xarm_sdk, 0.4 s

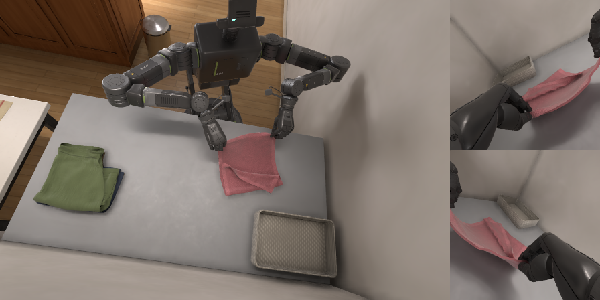R 475 -125 159, 15 20 -97, 97 18 19, 0, tips 16 40 124, 22 52 126, 2 49 124, -13 47 122, -27 49 109. L 473 124 159, 15 -19 -97, -97 18 -19, 0, tips 15 -40 124, 22 -51 126, 3 -51 125, -12 -47 122, -28 -49 109. Base. Camera 813 -310 1039, -33 20 -92, 25 96 12
right.set_servo_cartesian([474.9, -125.4, 159.4, 169.1, -9.4, 102.5])
right.set_gripper_position(0)
right.move_thumb(15.6, 40.2, 123.8)
right.move_index(22.3, 51.8, 126.2)
right.move_middle(2.5, 48.5, 124.4)
right.move_ring(-12.6, 46.7, 122.0)
right.move_little(-27.4, 48.6, 109.3)
left.set_servo_cartesian([473.2, 124.3, 159.1, -169.1, -9.1, -102.3])
left.set_gripper_position(0)
left.move_thumb(14.9, -40.3, 124.4)
left.move_index(22.1, -51.1, 125.9)
left.move_middle(3.0, -50.9, 125.4)
left.move_ring(-12.4, -47.1, 121.9)
left.move_little(-27.8, -49.1, 109.1)
base.move(0.0, 0.0, 0.0)

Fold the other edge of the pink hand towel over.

right.set_servo_cartesian([487.2, -125.7, 223.4, 164.1, -11.6, 99.3])
right.move_thumb(20.6, 77.8, 101.9)
right.move_index(17.8, 26.1, 112.8)
right.move_middle(4.9, 40.2, 119.1)
right.move_ring(-12.6, 46.6, 122.1)
right.move_little(-28.0, 48.6, 109.2)
left.set_servo_cartesian([487.3, 124.2, 223.9, -164.5, -11.5, -99.1])
left.move_thumb(20.4, -79.2, 102.0)
left.move_index(18.0, -25.9, 113.3)
left.move_middle(4.9, -39.5, 119.5)
left.move_ring(-12.4, -47.0, 121.9)
left.move_little(-27.8, -49.0, 109.1)
base.move(0.1, 0.0, 0.0)
